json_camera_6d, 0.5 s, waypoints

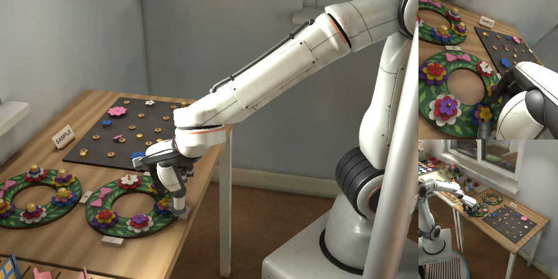R -93 139 1052, 1 85 52, -45 -46 76, 24, tips 24 35 155, 24 98 156, 9 61 104, -14 58 92, -30 55 83. Base. Camera 683, -2 -86 -52
{"arm": {"position": [-0.093, 0.139, 1.052], "rotation": [-0.892, 0.243, -0.382, -0.452, -0.460, 0.764], "gripper": 0.024, "thumb": [0.024, 0.035, 0.155], "index": [0.024, 0.098, 0.156], "middle": [0.009, 0.061, 0.104], "ring": [-0.014, 0.058, 0.092], "little": [-0.030, 0.055, 0.083]}, "base": [0.000, 0.000, 0.000]}

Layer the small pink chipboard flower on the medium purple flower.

{"arm": {"position": [-0.105, 0.111, 1.061], "rotation": [-0.868, 0.267, -0.419, -0.496, -0.440, 0.749], "gripper": 0.024, "thumb": [0.024, 0.035, 0.154], "index": [0.023, 0.098, 0.156], "middle": [0.008, 0.061, 0.105], "ring": [-0.014, 0.057, 0.094], "little": [-0.030, 0.056, 0.085]}, "base": [0.000, 0.000, 0.000]}
